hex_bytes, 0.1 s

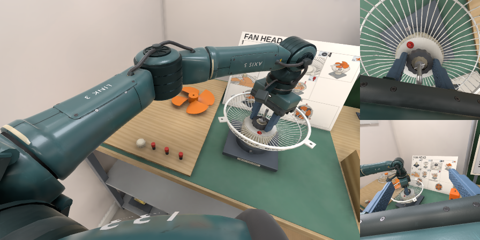R 423 89 73, -12 7 99, 99 -8 13, 110. L 250 363 363, -1 100 -1, -45 0 90, 50. Base. Head 23 45. Camera 1345, 0 70 71, 100 0 0

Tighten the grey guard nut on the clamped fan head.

800800800800800800000800800800800800800A10800800800800800
